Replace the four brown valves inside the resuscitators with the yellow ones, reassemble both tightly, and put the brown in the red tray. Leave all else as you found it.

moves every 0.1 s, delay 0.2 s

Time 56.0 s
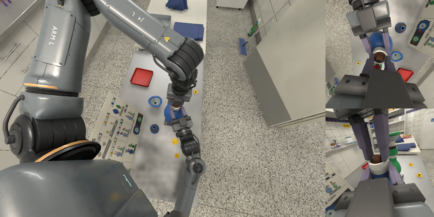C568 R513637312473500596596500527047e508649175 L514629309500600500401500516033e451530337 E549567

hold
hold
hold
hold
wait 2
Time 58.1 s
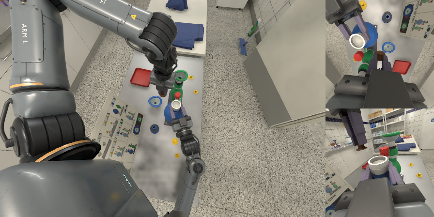C568 R513637312473500596596500527047e508649175 L496622323500600500405500532017e427531338 E549567

L475528546500513500500
L476529546501514499500
L476530546501513500500e482529502
L477530547501513500500e487529502
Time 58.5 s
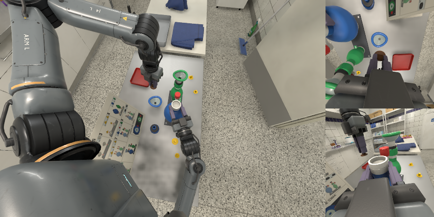C568 R513637312473500596596500527047e508649175 L482636344500600499414500551017e411544340 E549567

L478530547501513500500e490524501
L479530547501512500500e497522502
L479533546501511500500e502520503
L481535544501511499500e504517503
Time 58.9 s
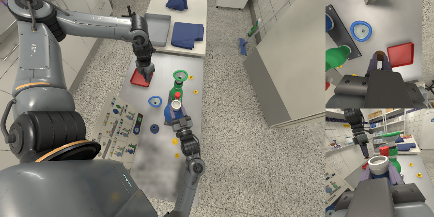C568 R513637312473500596596500527047e508650175 L472648362500600500425500566017e407553341 E549567

L483537539501510499500e508518504
L486537532501509500500e513517505
L492533521501506500500e513517504
L498528510501503500500e509517502
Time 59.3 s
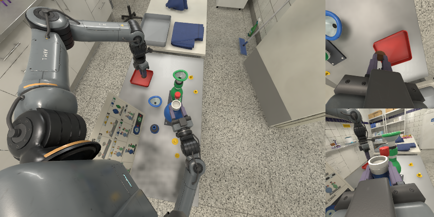C568 R513637312473500596596500527047e508650175 L463663381500600500436500577017e410561342 E549567

L501519503e506510501
L502510500
L502503500500500499500
hold
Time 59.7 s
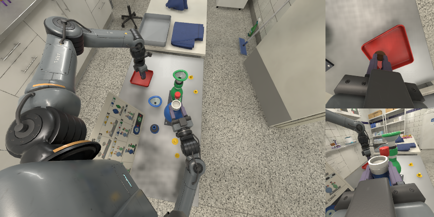C568 R513637312473500596596500527047e508649175 L460676387499600500441499581017e414568344 E549567

hold
hold
hold
L500510499
L500520499
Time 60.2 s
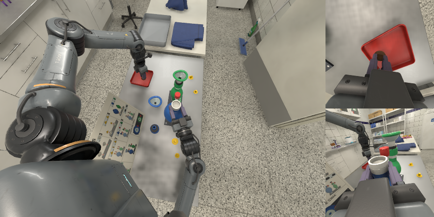C568 R513637312473500596596500527047e508650175 L461676387500600500441500581017e414568344 E549567

L500520498
L500514499
L499510501
L500507500500500500517
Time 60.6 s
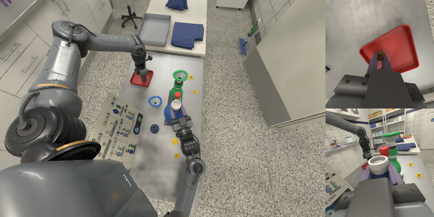C568 R513637312473500596596500527047e508649175 L461683386500600500441500581017e416571344 E549567

L501504500
hold
hold
hold
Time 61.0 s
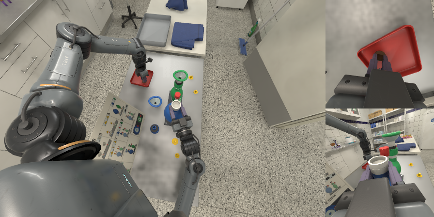C568 R513637312473500596596500527047e508649175 L461686386500600500441500581017e418572344 E549567

hold
hold
hold
hold
L500492500
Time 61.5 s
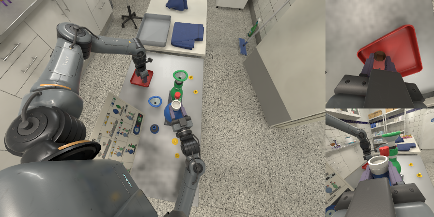C568 R513637312473500596596500527047e508650175 L461686386500600500441500581034e418572344 E549567

L500485500
L500483500
L500485499
L500490500
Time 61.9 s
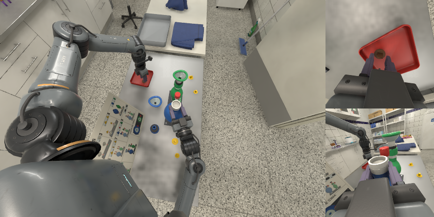C568 R513637312473500596596500527047e508649175 L461682386500600500441500581034e416571344 E549567

hold
hold
hold
hold
R498500501500499500500 L496500500 B500500498
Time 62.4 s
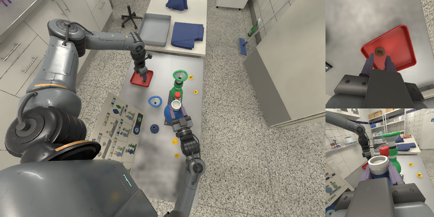C568 R513637312473500596596500527047e508650175 L461678386500600500441500581034e414569344 E549567

R494500502500498500500 L491500499500499500500 B500500493
R491500503500498500500 L485500499500497500500 B500500488
R489500504500497500500 L481500499500497500500 B500501485
R487500505500496500500 L479500498500497500500 B500501483
R486500505500496500500 L478500498500496500500 B500500481
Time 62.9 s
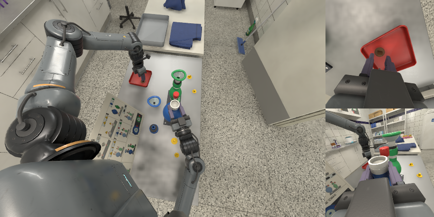C568 R511637313471500596596500529047e508649176 L457678386500600500439500579034e411569343 E549567

R487500505500496500500 L478500497500496500500 B500500481
R488500504500497500500 L480500496500497500500 B500501483
R490500503500498500500 L483500498500497500500 B500501486
R492500502500498500500 L487500499 B501500489
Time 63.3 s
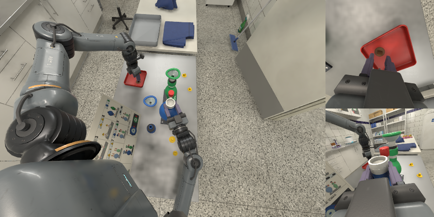C568 R504637315465500594594500535047e509649179 L446679385500600500435500576034e402569340 E549567

R496500501 L493500499 B501500494
L499500499
hold
hold
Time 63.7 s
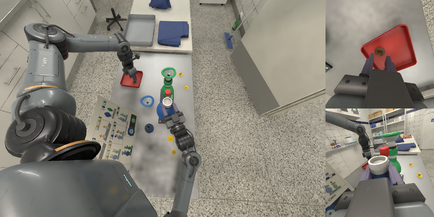C568 R502637316462500593593500538047e509649180 L442678384500600500433500574034e399569338 E549567

hold
hold
L514494500501490498504
L529488500501480496500
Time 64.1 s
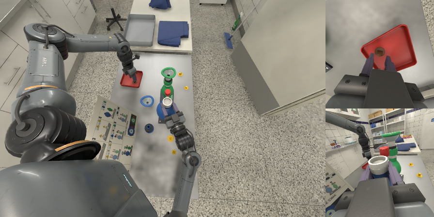C568 R502637316463500593593500537047e509649180 L442678384500600500433500574034e399569338 E549567

L542486503501470495500
L549488507501463493500
L551490510500458492500
L549492510499456491500
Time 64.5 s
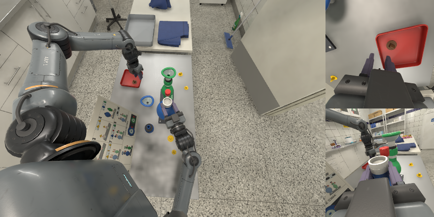C568 R502637316463500593593500537047e509649180 L456674385506600503412504547035e402569339 E549567

L549493511498455490500
L547494512497455489500e521503505
L546494512496455488500e521503505
L546494512494455487500
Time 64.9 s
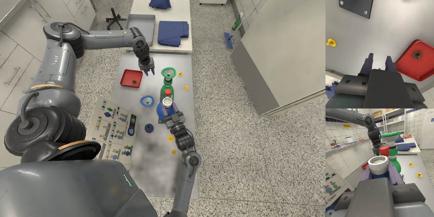C568 R502637316463500593593500537047e509649180 L477670390516598508403518482038e411571343 E549567

L546495512493455486500
L547495512492455486500
L547495512490456486500
L548497513489457485500
